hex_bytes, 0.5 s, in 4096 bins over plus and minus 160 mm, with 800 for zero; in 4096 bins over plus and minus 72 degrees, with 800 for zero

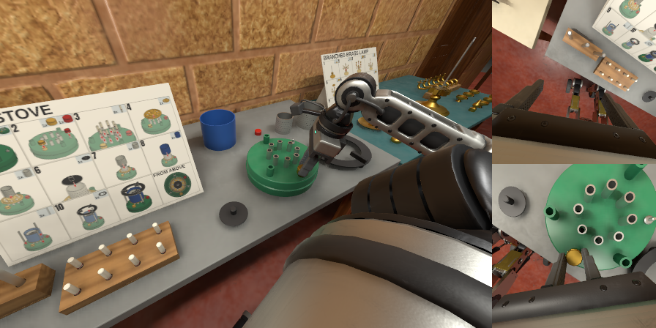R 153 331 367, -25 97 7, 25 -1 97, 29. L -399 146 12, 0 100 0, 70 0 72, 110. Base. Head -46 41. Camera 420, 0 66 75, 100 0 0

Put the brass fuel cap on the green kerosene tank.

8037F9803704805BF2D2E800800800800800800000800800800800800
